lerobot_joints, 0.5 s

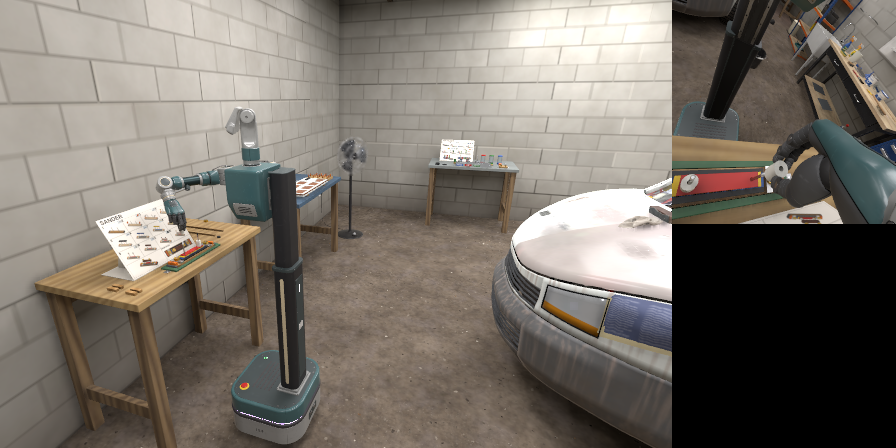R joints 80 23 -85 83 119 -90 -91, 456 26 173, -1 0 -100, -87 50 1, 13, tips 14 31 124, 24 59 126, 7 58 125, -10 43 56, -22 42 51. Torso joints 785. Base. Camera -782 1345 768, 30 -89 -33, -95 -32 0
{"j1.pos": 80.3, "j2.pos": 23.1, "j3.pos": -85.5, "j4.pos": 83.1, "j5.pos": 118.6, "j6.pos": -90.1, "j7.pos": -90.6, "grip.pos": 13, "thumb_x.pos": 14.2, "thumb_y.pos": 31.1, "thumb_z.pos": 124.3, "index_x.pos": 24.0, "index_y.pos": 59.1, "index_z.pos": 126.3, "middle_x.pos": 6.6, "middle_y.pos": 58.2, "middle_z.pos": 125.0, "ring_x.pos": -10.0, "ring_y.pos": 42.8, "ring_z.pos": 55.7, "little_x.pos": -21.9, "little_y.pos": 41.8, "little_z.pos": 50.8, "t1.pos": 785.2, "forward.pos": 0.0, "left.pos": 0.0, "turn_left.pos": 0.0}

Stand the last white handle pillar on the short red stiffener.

{"j1.pos": 80.3, "j2.pos": 23.2, "j3.pos": -85.4, "j4.pos": 83.5, "j5.pos": 118.6, "j6.pos": -90.0, "j7.pos": -90.4, "grip.pos": 1, "thumb_x.pos": 17.1, "thumb_y.pos": 49.5, "thumb_z.pos": 118.3, "index_x.pos": 21.7, "index_y.pos": 46.8, "index_z.pos": 121.9, "middle_x.pos": 6.1, "middle_y.pos": 51.5, "middle_z.pos": 122.0, "ring_x.pos": -10.2, "ring_y.pos": 42.5, "ring_z.pos": 55.9, "little_x.pos": -21.4, "little_y.pos": 41.3, "little_z.pos": 51.1, "t1.pos": 785.1, "forward.pos": -8.1, "left.pos": 5.8, "turn_left.pos": 0.8}
